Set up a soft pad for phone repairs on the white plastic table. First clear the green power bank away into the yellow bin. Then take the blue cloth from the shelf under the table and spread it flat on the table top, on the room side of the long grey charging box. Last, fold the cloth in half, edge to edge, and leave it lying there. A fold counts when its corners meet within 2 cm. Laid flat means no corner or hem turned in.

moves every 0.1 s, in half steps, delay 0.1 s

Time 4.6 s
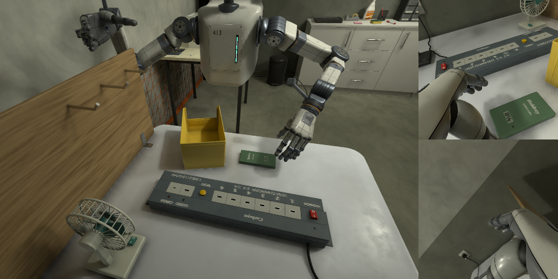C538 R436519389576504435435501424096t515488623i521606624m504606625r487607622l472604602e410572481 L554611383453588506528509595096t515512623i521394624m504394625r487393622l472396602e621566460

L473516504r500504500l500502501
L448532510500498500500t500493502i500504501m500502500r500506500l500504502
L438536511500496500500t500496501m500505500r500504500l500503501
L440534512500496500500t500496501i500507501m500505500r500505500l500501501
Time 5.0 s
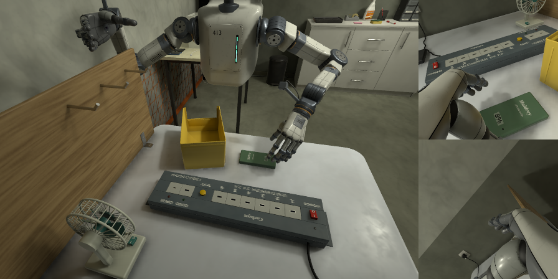C538 R436519389576504435435501424096t515488623i521606624m504606625r487607622l472604602e410572481 L545616385453588505527509596096t515508624i521398625m504396625r488398622l472399604e618572458

L448536510500496500500t500496500m500505500
L462538508i500502500m500501500l500503502
L479542505t500489502i500504501m500503500
L493538501t500499500i500501500m500503500l500502501
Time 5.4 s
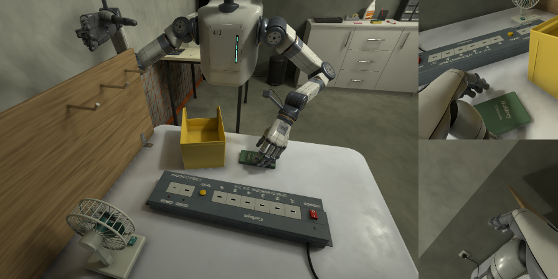C538 R436519389576504435435501424096t515488623i521606624m504606625r487607622l472604602e410572481 L537623387453588505526509596088t515504625i521402626m504400625r488402622l472400605e612581458

L500524500t500495500i500503500m500502500
Lt500491500i500505500m500503500
Lt499503499i500498499m500501500
Lt499506499
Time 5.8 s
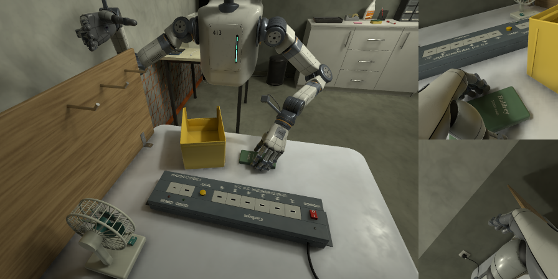C538 R436519389576504435435501424096t515488623i521606624m504606625r487607622l472604602e410572481 L536627387452588505526509596077t516497625i521407626m504403625r488402622l472402606e611583459

Lt499499499i500504499m500506500r500506500l500505502
Lt499490500i500513500m500512500r500512500l500511503
Lt499488500i500513500m500512500r500512500l500512503
Lt499489500i500513500m500512500r500512500l500507501
